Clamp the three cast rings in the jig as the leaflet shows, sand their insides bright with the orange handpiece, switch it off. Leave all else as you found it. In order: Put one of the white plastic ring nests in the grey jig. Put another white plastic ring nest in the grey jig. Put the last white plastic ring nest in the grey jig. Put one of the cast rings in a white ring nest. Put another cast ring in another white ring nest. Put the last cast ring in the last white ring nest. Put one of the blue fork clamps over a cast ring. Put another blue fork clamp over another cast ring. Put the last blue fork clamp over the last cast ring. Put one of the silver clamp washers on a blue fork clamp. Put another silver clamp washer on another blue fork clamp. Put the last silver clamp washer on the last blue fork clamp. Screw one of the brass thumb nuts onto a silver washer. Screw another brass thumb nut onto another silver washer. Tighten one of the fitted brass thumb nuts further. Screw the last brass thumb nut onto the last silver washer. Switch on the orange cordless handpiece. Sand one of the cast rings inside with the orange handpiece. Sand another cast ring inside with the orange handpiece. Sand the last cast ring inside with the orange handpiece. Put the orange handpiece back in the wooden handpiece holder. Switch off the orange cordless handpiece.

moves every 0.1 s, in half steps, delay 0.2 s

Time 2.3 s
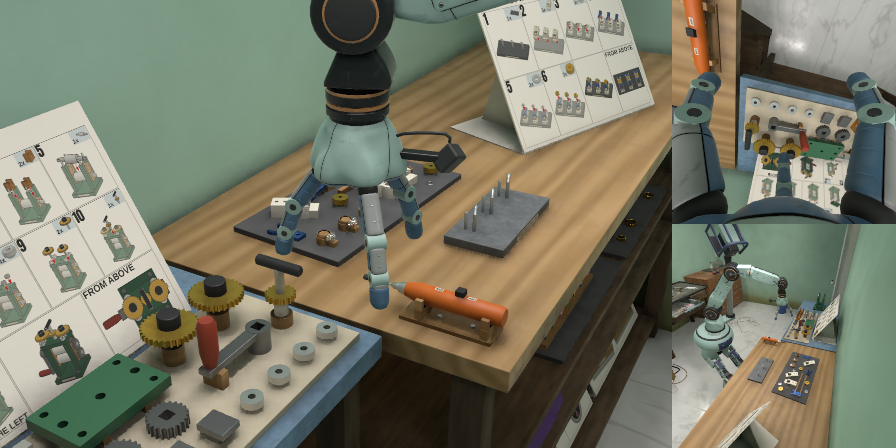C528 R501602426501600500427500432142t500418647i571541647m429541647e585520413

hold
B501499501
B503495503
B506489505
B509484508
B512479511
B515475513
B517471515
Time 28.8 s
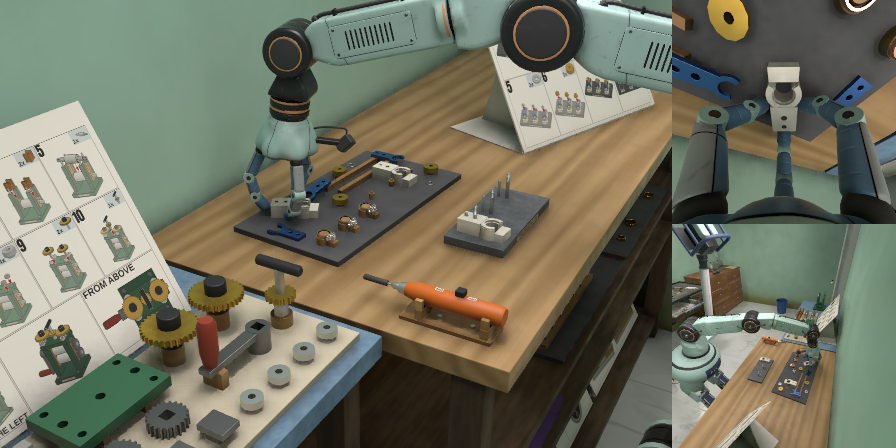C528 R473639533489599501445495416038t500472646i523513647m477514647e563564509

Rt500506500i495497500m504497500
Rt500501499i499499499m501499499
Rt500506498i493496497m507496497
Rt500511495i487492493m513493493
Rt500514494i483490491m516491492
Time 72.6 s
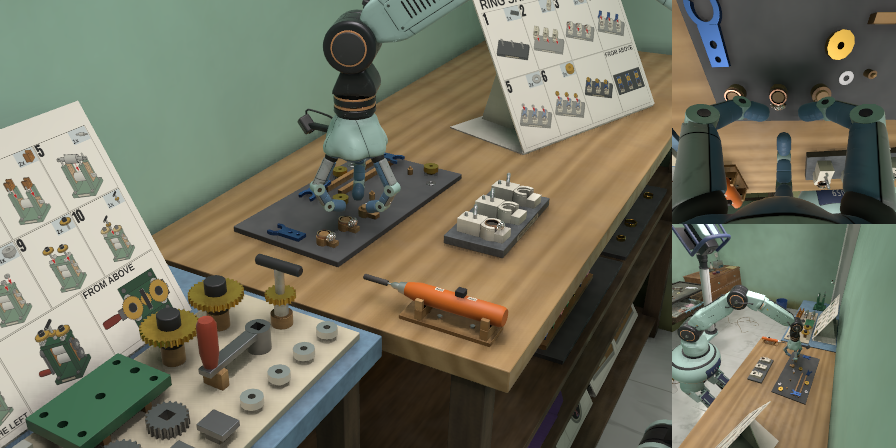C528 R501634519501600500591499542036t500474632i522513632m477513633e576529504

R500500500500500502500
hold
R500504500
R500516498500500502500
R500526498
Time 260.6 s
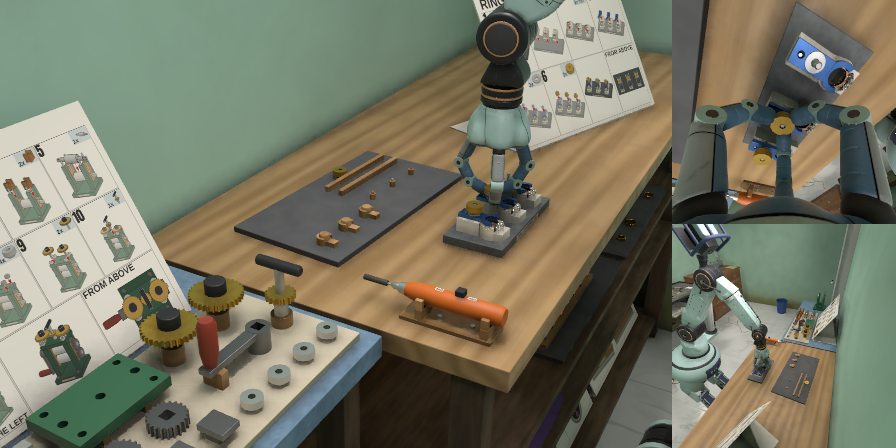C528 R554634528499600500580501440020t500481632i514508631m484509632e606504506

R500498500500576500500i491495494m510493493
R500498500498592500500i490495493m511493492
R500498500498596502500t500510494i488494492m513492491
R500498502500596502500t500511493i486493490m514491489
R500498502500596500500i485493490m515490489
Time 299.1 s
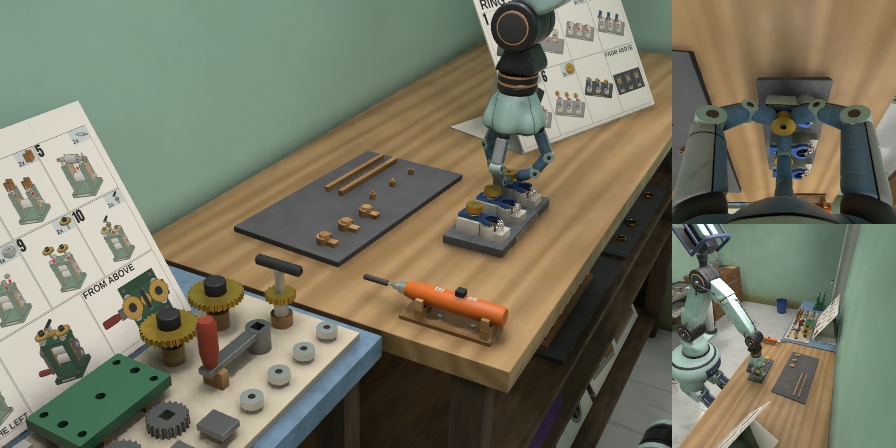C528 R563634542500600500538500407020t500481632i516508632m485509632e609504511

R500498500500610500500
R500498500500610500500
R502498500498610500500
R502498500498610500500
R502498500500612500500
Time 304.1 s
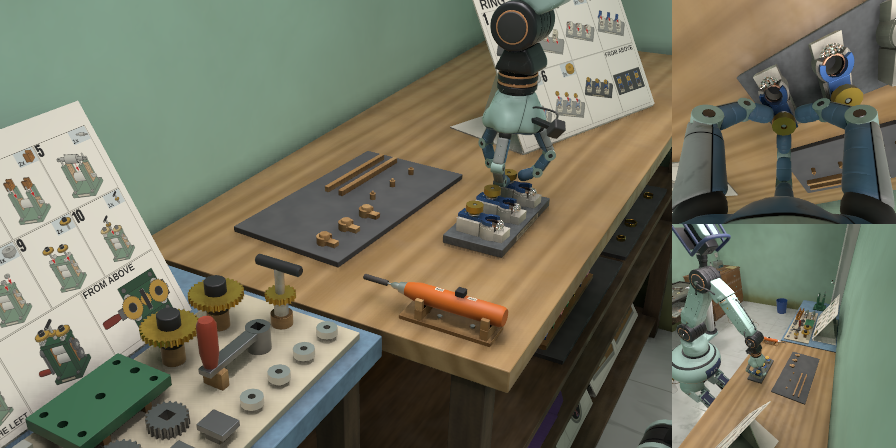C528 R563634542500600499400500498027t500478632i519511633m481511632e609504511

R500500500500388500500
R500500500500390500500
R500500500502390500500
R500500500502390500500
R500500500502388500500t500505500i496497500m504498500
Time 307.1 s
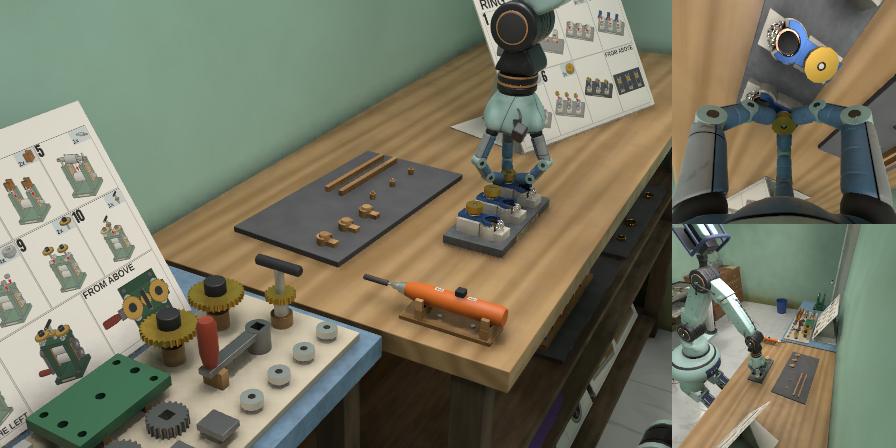C528 R562634542500600500419500559020t500482632i515509632m484509632e609504511

R502498500498612502500
R502498500500612502500m509493493
R500498498500612500500
R500498498498610500500
R500498500500610500500
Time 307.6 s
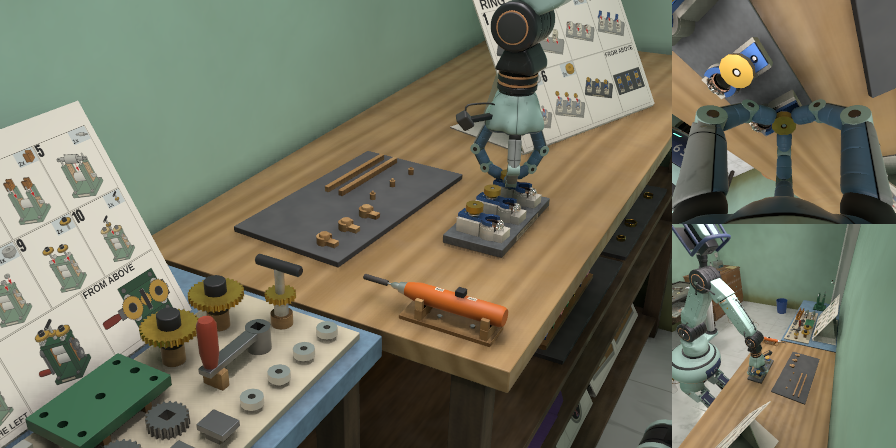C528 R562634542500600500521500598020t500482632i516509632m485509632e609504511

R500498500500612500500
R500498498500610500500
R500498498500612500500t500505497i492496495m507494495
R500498498500612500500t500502499i497498498m503498498
R500498500500606502500t500499500i501500500m499500500
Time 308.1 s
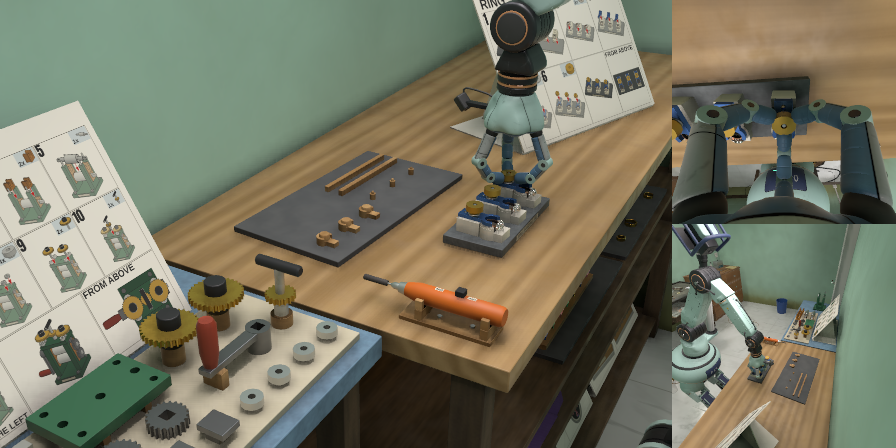C528 R562634542500600500595500532020t500482632i516509632m485509632e608504511

R500498500500570502500t500497500i502502500m497501500
R500498500500526500500m497501500
hold
Ri501501500
R500500500500494500500
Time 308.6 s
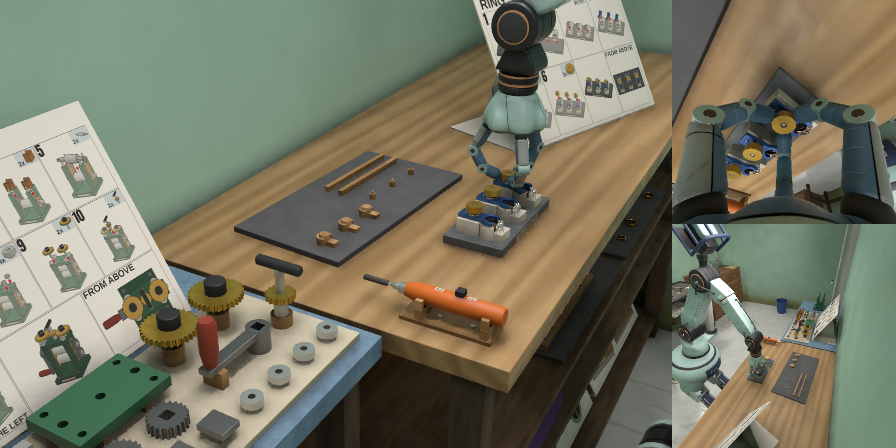C528 R562634542499600500592501461025t500479632i518510633m483510632e609504511

R500500500500458500500t500499500
R500500500500416500500
R500502500500394500500
R500502500502388500500
R500500500502388500500
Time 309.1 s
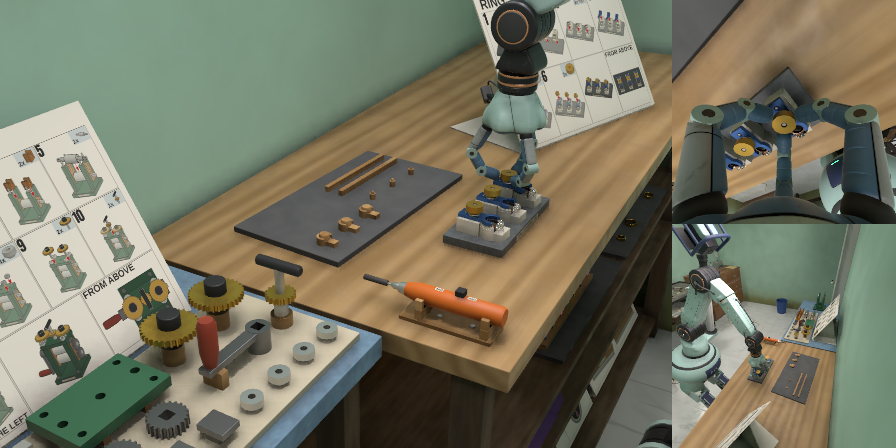C528 R562634542500600500600500491028t500478632i519511633m481511632e609504511

R500498500500388500500
R500500500500390500500
R500500500502390500500
R500500500502390500500
R500500500500390498500
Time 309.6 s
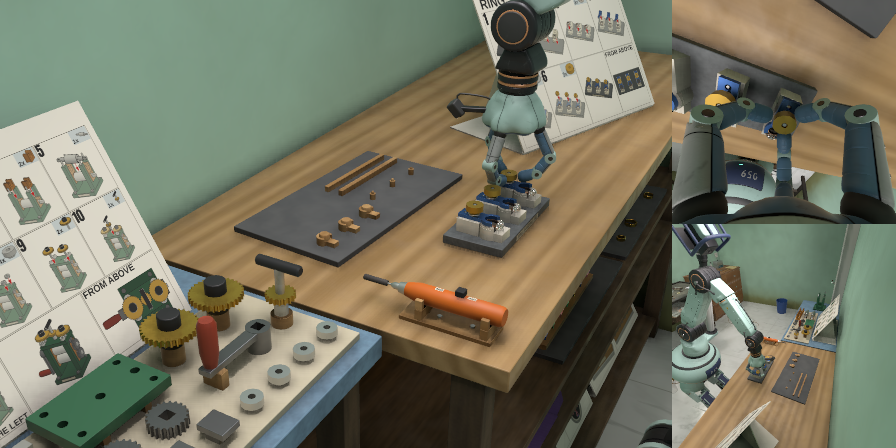C528 R562634542499600500558501582028t500478632i519511633m481511632e609504511

R500500500500390498500
R500500500500388500500
R500500500500388500500
R500500500502390500500
R500500500502390500500
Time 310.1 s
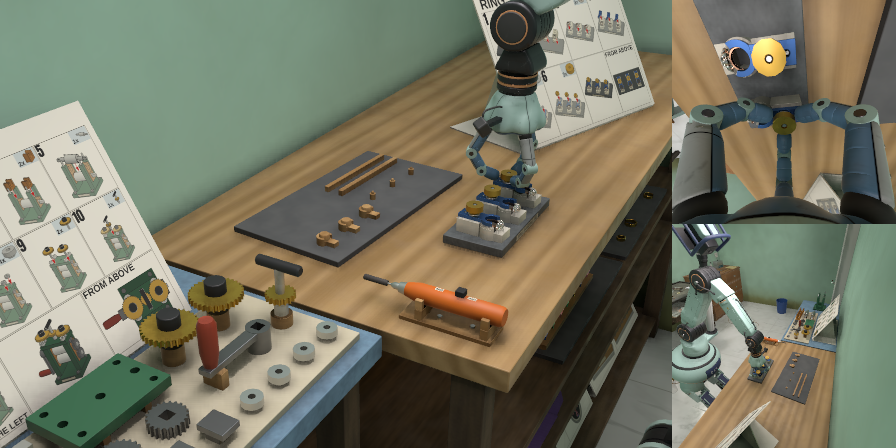C528 R562634542500600500469500595028t500478632i519511633m481511632e609504511

R500500500500388500500
R500500500500390500500
R500500500502390500500
R500500500502390500500
R500500500502388498500
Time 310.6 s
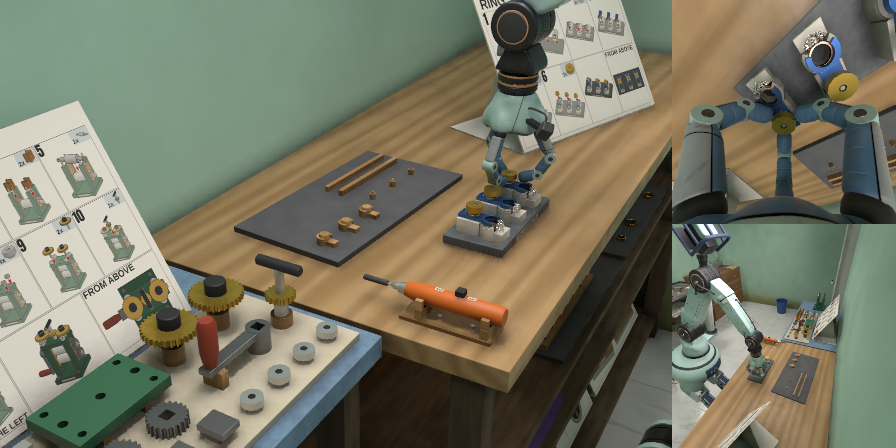C528 R562634542499600500402500520028t500478632i519511633m481511632e609504511

R500500500502388498500
R500500500500388500500
R500500500500388500500
R500500500502390500500
R500500500502390500500
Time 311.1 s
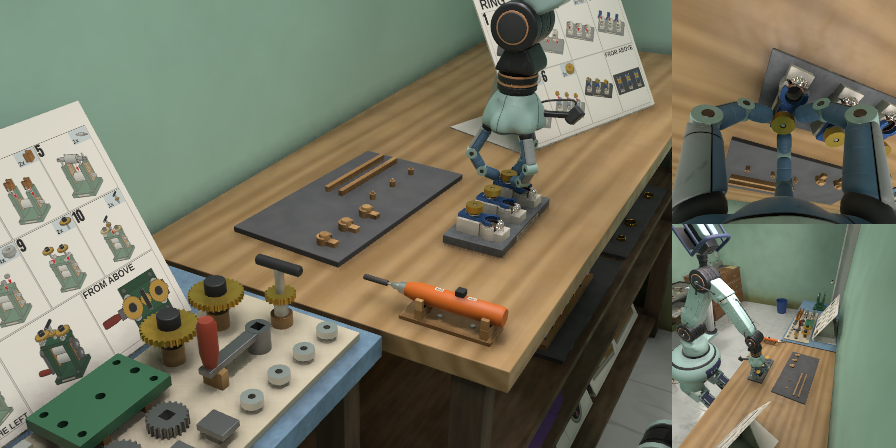C528 R562634542500600500441499419028t500478632i519511633m481511632e609504511

R500500500500390500500t500505500i496498500m503498500
R500500500500390500500
R500500500502394500500i496498500m504498500
R500500500502430500500t500501499i498499498m501499499
R500500500500472500500t500505496i492495494m508495495
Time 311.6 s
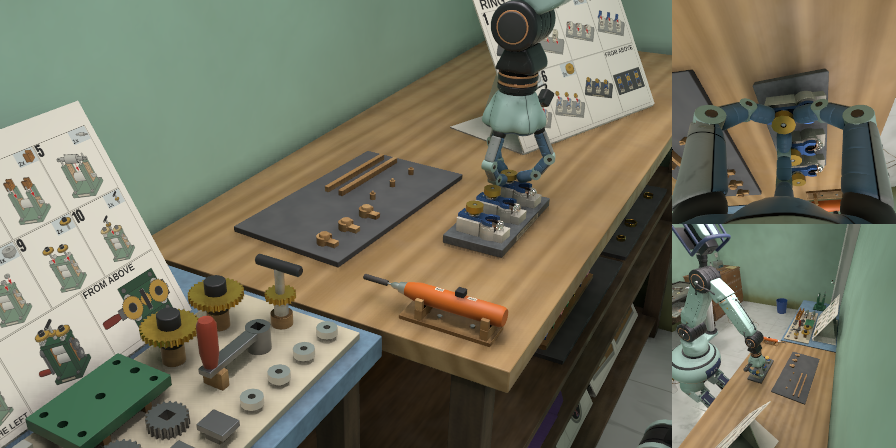C528 R562634542499600499539500408023t500480633i517510633m483510632e609504511

Rt500510493i486491489m513492490
Rt500512492i484490488m516491488
R500500500500504500500t500508496i489493493m511494493
R500498500500538500500i490494494m510495494
R500498500500582500500t500507496
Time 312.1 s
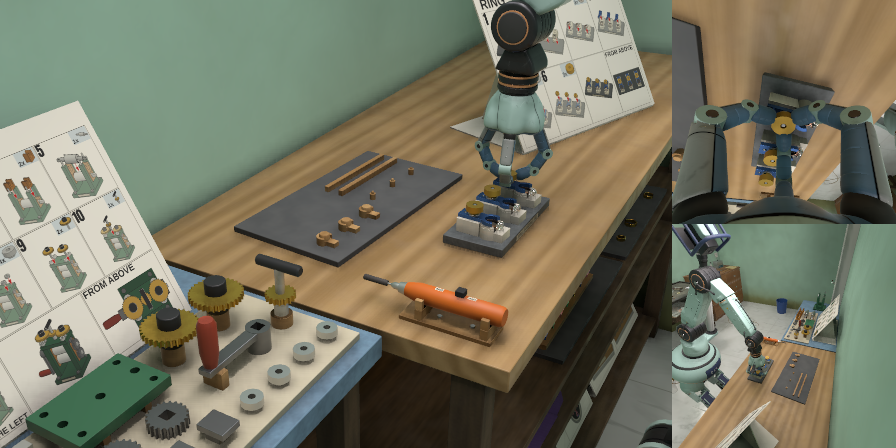C528 R563634542499600499566500425020t500482631i515509631m484509631e609504511

R500500500500604500500t500508496i489494493m510493493
R500500500500610500500t500509494i487493491m512492491
R500498500498610500500t500510494i486492490m513491490
R500498500498610500500t500511493i485492489m514491489
R500500500498610500500
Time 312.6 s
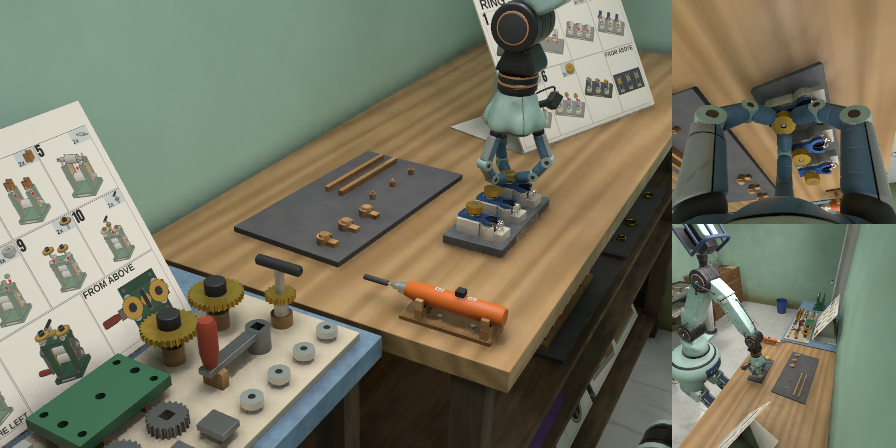C528 R562634542500600500501500400020t500482632i515508632m485509631e609504511

R500498500500610500500
R502498500500612500500
R502498500498610500500
R502498500498610502500
R502498500500608500500
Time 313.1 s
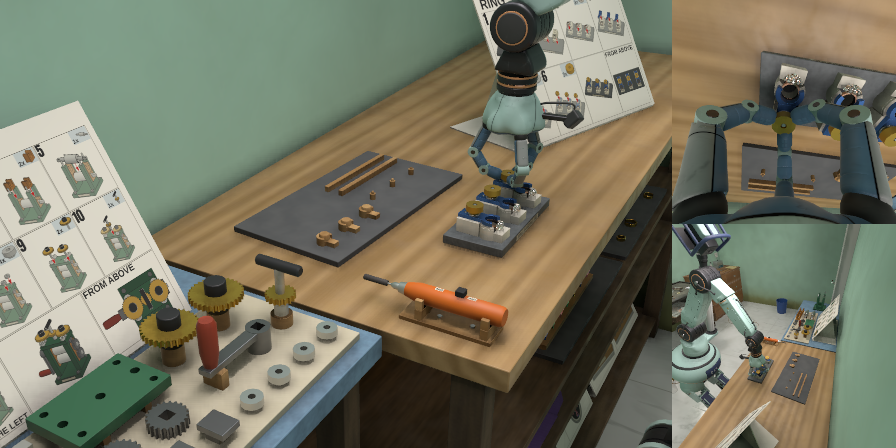C528 R562634542500600500414500448019t500482631i515508632m485509631e609504511

R500498498500572500500
R500498498500528500500t500510494m513490490
hold
hold
R502498500500528500500
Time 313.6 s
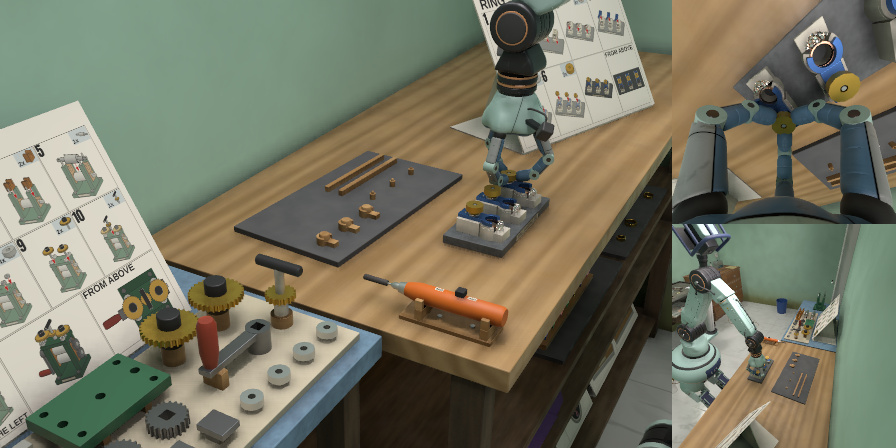C528 R562634542500600500402500519019t500482631i515508632m485509631e608504511

R502498500500558500500
R502498498500568502500
R502498498500570502500
R502498500498570500500
R500498500498564500500
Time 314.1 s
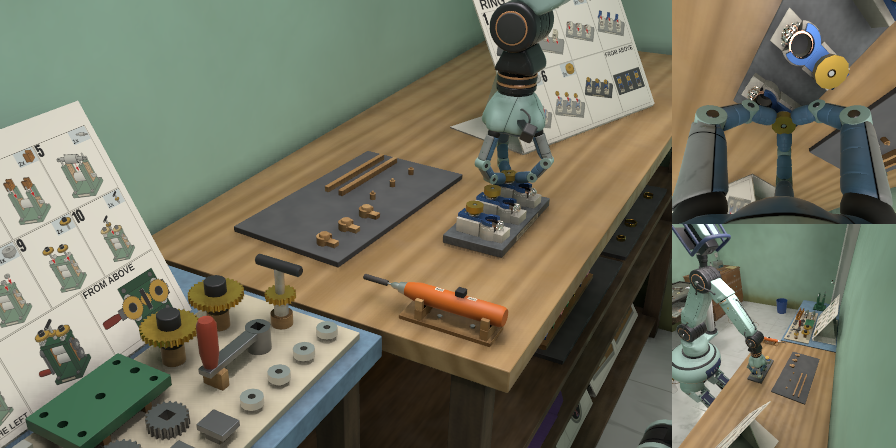C528 R562634542500600500414500551019t500482631i515508632m485509631e609504511

R500498498500540500500
hold
R502498498500502500500t500509495i486494491m512490491
Rt500510494i485493489m513489489
R502498500500502500500
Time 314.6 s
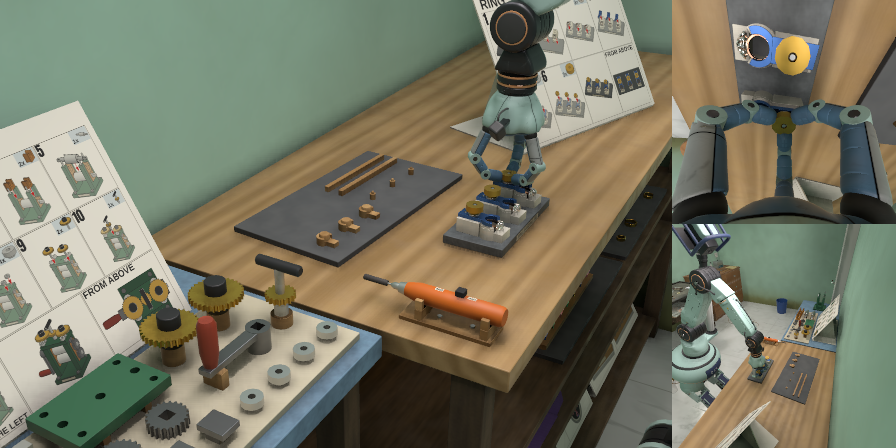C528 R562634542500600500444500583019t500482631i515508632m485509631e608504511

R502498500500526500500i485492489
R500498498500552500500
R500498498500566500500
R502498498500570500500
R502498498500570500500
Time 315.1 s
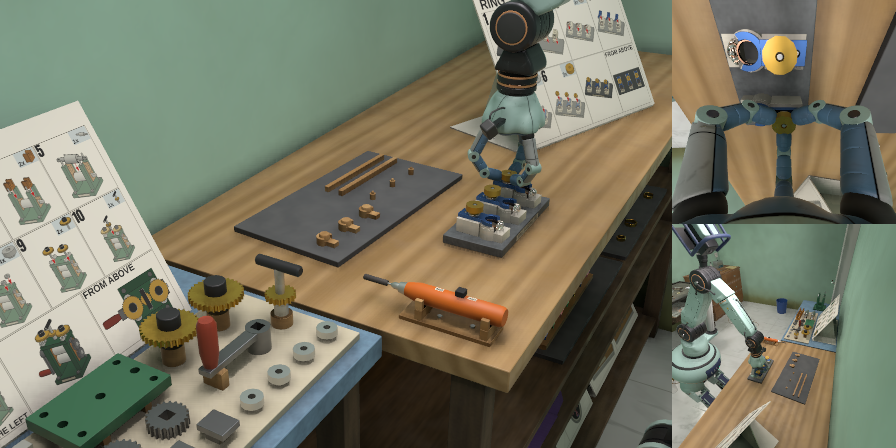C528 R562634542500600500462500592019t500482631i515509632m485509631e608504511

R502498498500566502500
R500498498500544502500
hold
hold
hold
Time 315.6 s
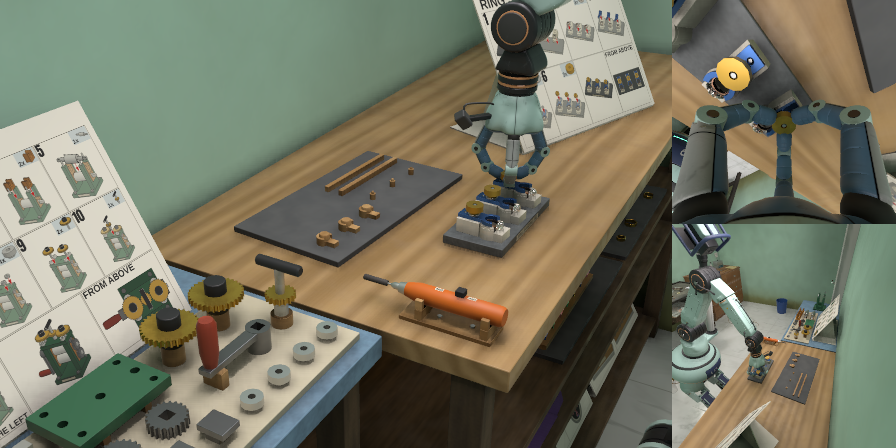C528 R562634542499600500518500598019t500482631i515509632m485509631e609504511

R500498498500528500500
R500498498500558500500
R500498498500570500500
R500498498500570500500
R500498498500570500500
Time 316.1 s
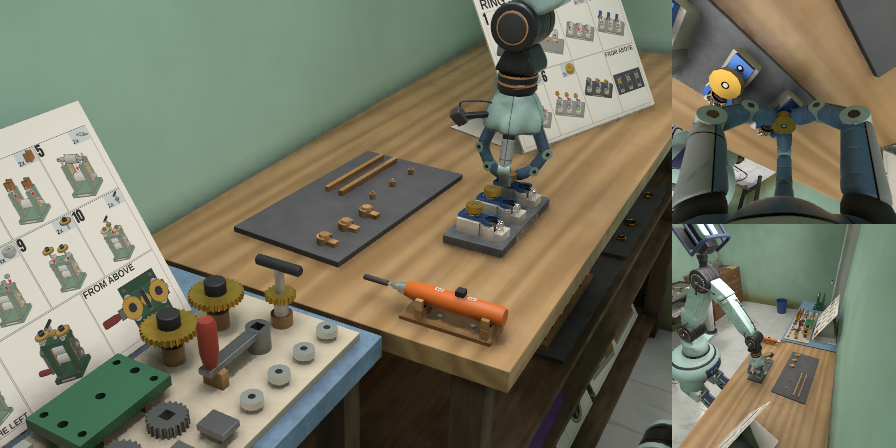C528 R562634542500600500539500592019t500482631i515508632m485509631e609504511

R500498498500564500500
R500498498500542500500
hold
hold
Ri483495489m511488490
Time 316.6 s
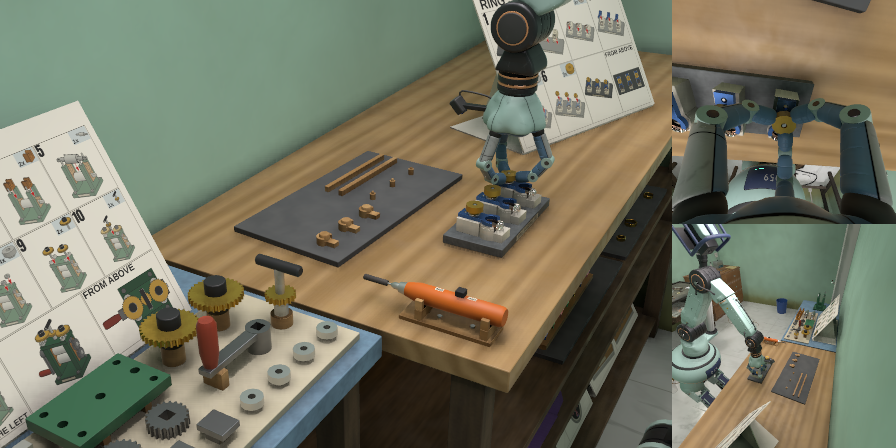C528 R563634542500600500581500558019t500482631i516507632m486510631e609504511

R500498500500502500500t500512493i480494487m513486488
R500498500500520500500t500517488i475490479m519483480
R500498500500542500500i474490478m520483479
R500498498500554500500t500518487
R500498500500556500500
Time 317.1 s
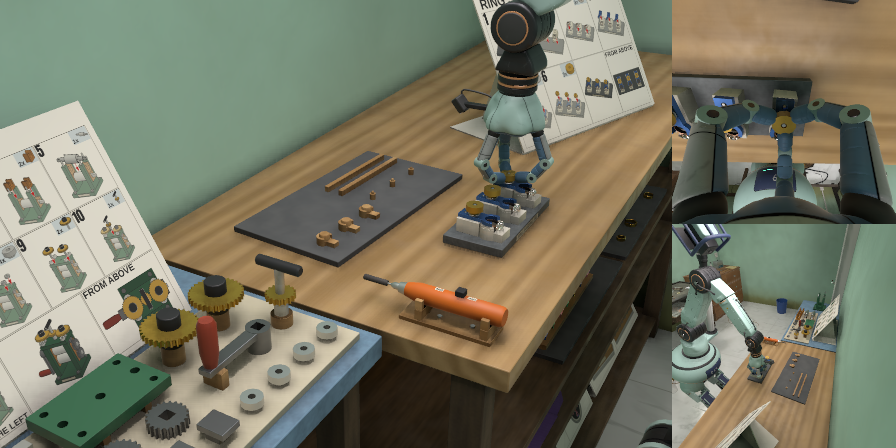C528 R563634542500600500588500547018t500482631i516507631m486509631e609504511

R500498500500556500500m519483480
R500496500500554500500
R500496500500536500500
hold
hold
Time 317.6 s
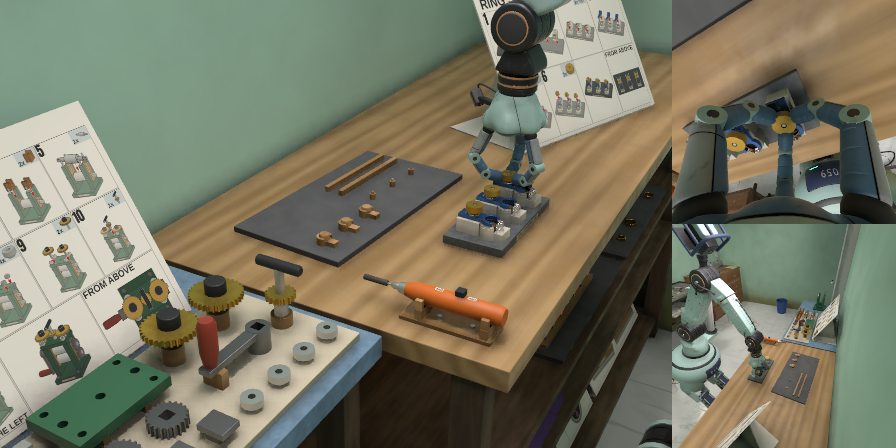C528 R563634542500600500600500500018t500482631i516507631m487510631e609504511

hold
hold
Ri473492478m518481480
R500494500
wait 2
R500494500500470500500
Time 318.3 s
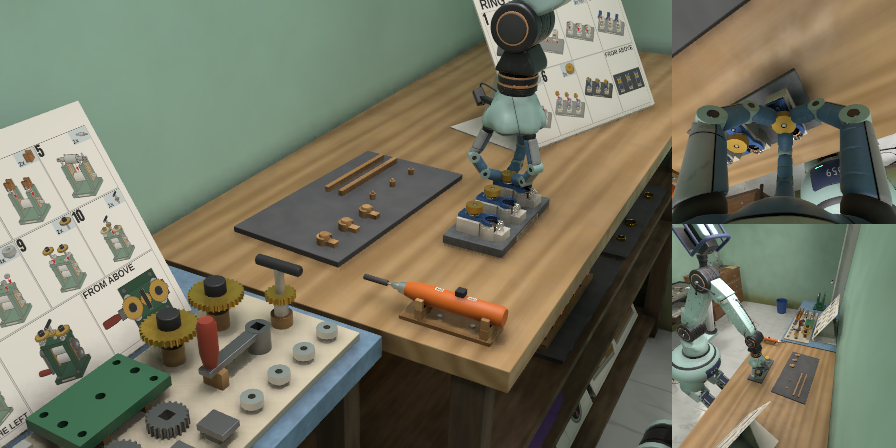C528 R563634542500600500600500497018t500482631i516507631m487509631e609504511

R500494500500444500500t500515490i476494483m515483485
R500494500500458500500t500512492i481495487m512485488
Rt500510493i485495490m511489490
R502496498500498500500t500508494i488494492m511491491
Rt500507495i490494493m510492492
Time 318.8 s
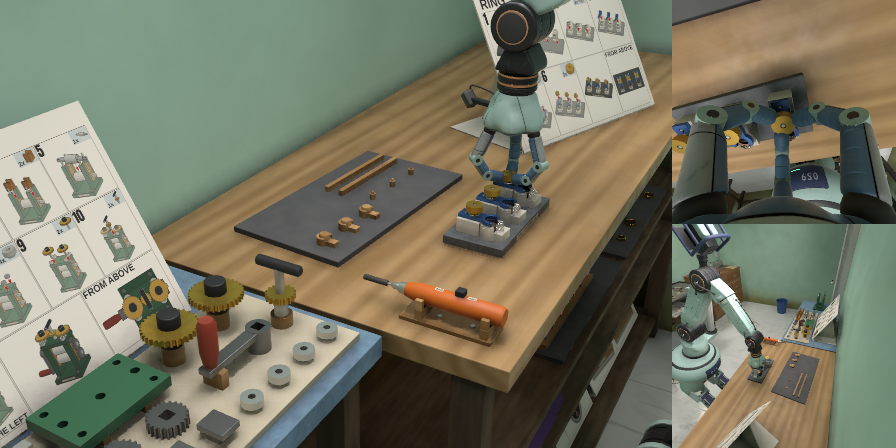C528 R562634542500600500597500524019t500482632i513511631m483506632e609504511

Rt500507496i492495494m510493493
Rt500506497i493496496m508495495
Rt500503498i497498498m503498498
Rt500500499i500501500m499500500
Rt500498500i501502500m498501500
Rt500497499i502502499m497501499
hold
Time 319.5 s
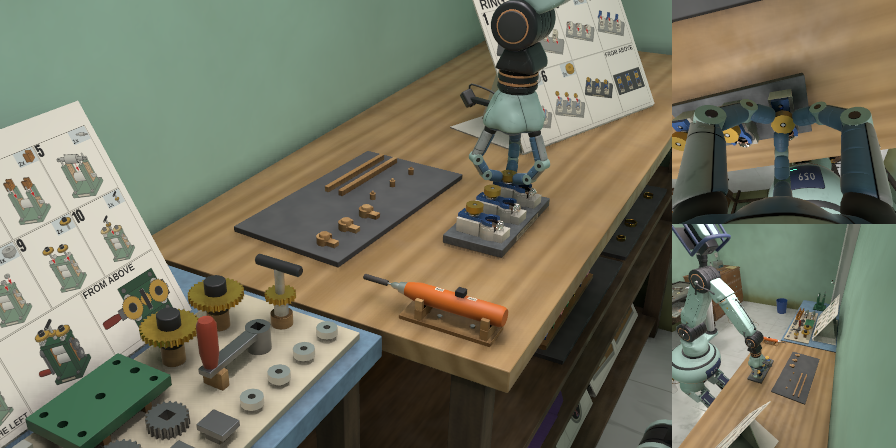C528 R563633542500600500597501525023t500480632i515511633m481507632e609504511

Rm499500500
hold
R500498500i502500501m501501501
R500474500t500500501i502499501m501502501
R500446500i502499501m501503501
R502452500i502499500
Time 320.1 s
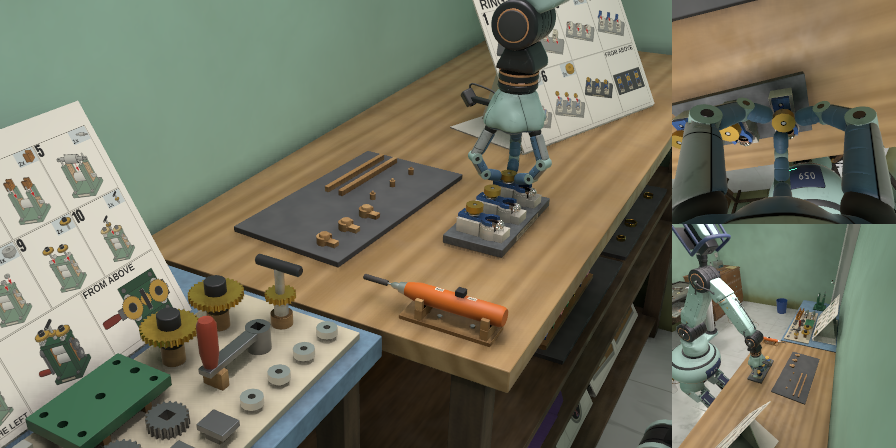C528 R563633542500600500597500525028t500478632i517513632m480508632e609503510

R502480500
Rm500501500
hold
hold
hold
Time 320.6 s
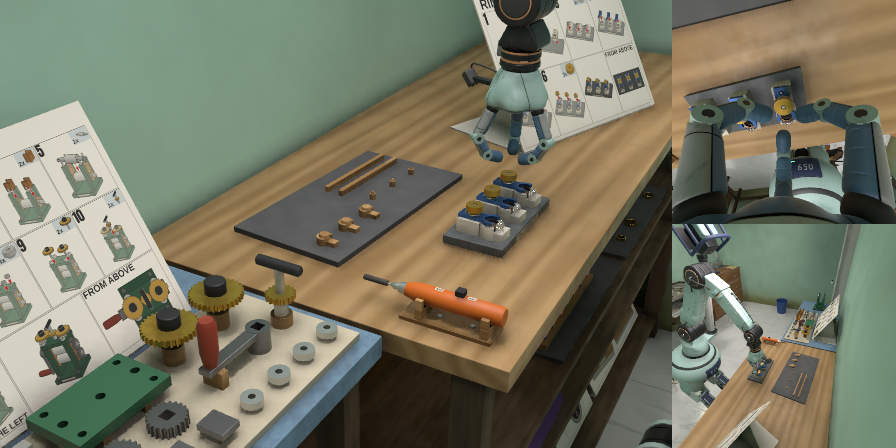C528 R563625542500600500597500525029t500478632i519511632m481511633e614500507

R498502500
R498504500
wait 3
Rt500495505i504502505m496503504
Rt500480513i518510514m482511513
Rt500462515i537521515m463521515
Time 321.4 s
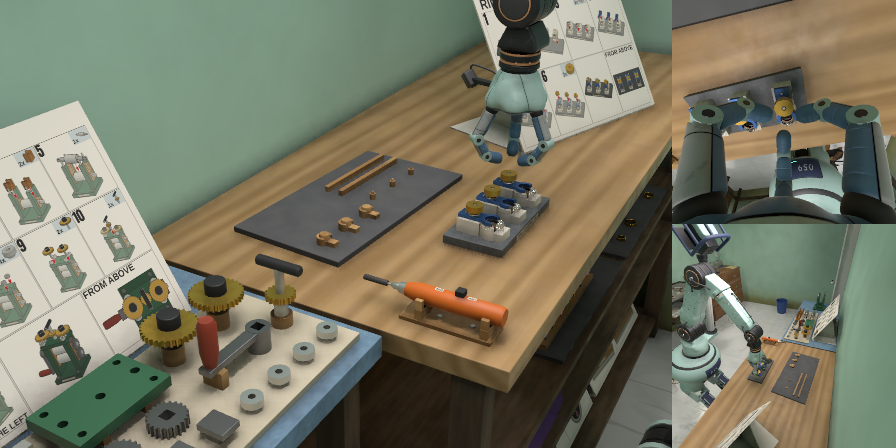C528 R563625542500600500597500525029t500478632i519511632m481511633e613500508

Rt500452508i544525508m456525508
Ri530517501m470517501
Rt500479497i517510497m483510497
Rt500491498i507504498
hold
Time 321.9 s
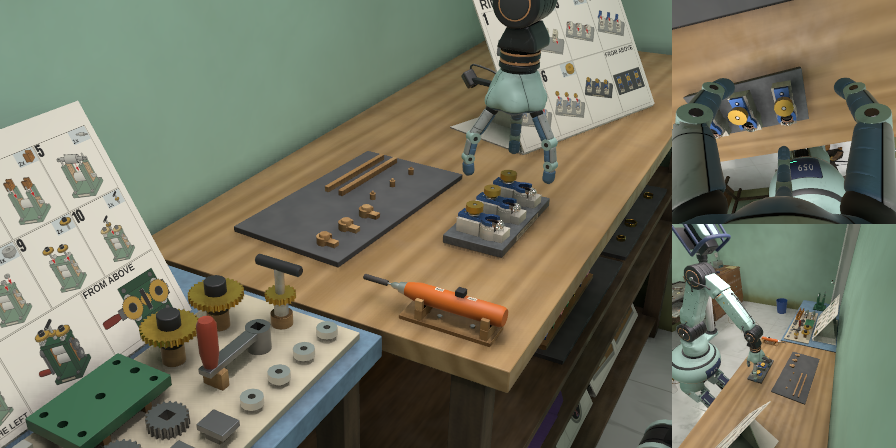C528 R563625542500600500597500525131t500427648i564537648m436537648e613500508

Rt500500501i500500499m500500499
R500480500t500515501i490494500m510494500
R500448500t500513500i489494500m511494500
R494444483500476500500t500510499i490494500m510494500
R483470457500440500500t500505499i490494500m510494500
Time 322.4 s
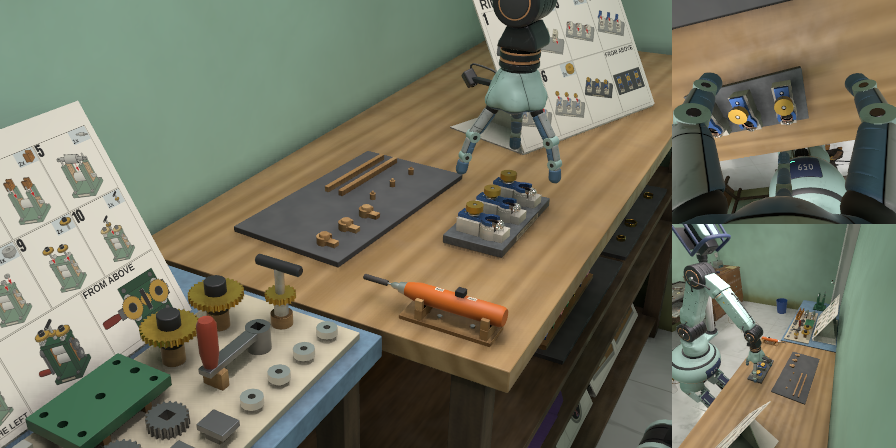C528 R563624542500600500597500525138t500423648i567539647m433539647e614500507

R471492437500412498500t500505500i490494500m510494500
R468500427500398498500t500505500i490494500m510494500
R468504423500390500500t500506500i490494500m510494500
R466506421500386500500t500508500i490494500m510494500
R466506421500388500500t500509500i490494500m510494500
